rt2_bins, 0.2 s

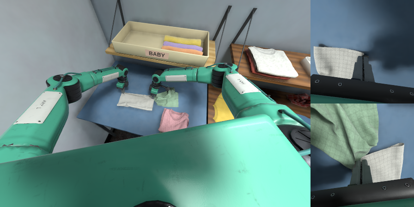R 590 -82 30, -12 21 -97, -91 37 20, 2. L 694 161 27, -13 20 -97, 91 -37 -20, 1. Base. Camera 123 -13 746, 49 -9 -87, -18 -98 0

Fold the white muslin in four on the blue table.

0 131 125 124 129 130 128 255 130 125 123 127 133 129 255 128 128 128
